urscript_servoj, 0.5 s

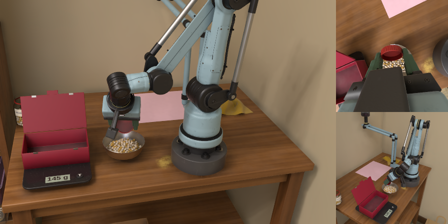R joints -9 -6 140 -33 103 109, 201 -83 911, -14 -55 -82, -97 24 0, 53. Camera 335 819 1450, -24 -84 -48, -97 25 5
servoj([-0.1509, -0.1078, 2.4454, -0.5691, 1.7954, 1.9001])
rq_move(112)

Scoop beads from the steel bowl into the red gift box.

servoj([-0.2184, 0.2259, 2.7942, -0.6390, 1.8612, 1.9333])
rq_move(139)
